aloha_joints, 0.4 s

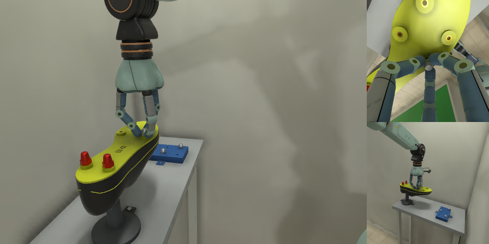R joints 17 14 87 3 68 160, 472 -138 177, 0 0 -100, -100 -4 0, 11, tips 0 -13 147, 14 2 146, -9 10 146. Torso joints 152. Base. Camera 349 329 368, 8 -94 -34, -100 -7 -3
[0.295, 0.243, 1.517, 0.058, 1.190, 2.788, 0.08, 0.000, -0.013, 0.147, 0.014, 0.002, 0.146, -0.009, 0.010, 0.146, 0.152, 0.000, 0.000, 0.000]

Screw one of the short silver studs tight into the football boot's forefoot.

[0.297, 0.241, 1.516, 0.058, 1.193, 2.777, 0.06, 0.000, -0.014, 0.147, 0.015, 0.003, 0.146, -0.010, 0.010, 0.146, 0.152, 0.000, 0.000, 0.000]
